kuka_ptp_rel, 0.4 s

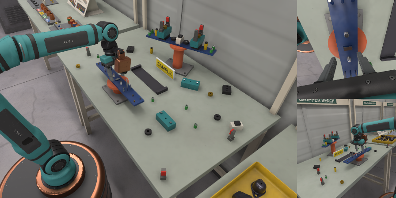R joints -16 -17 115 -11 82 93, 472 77 118, 5 -19 -98, 96 27 0, 54. Base. Camera 221 -806 787, 32 67 -67, 90 -44 0

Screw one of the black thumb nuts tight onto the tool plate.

PTP_REL {A1 13.41, A2 -4.23, A3 1.49, A4 7.20, A5 -2.31, A6 -44.30}
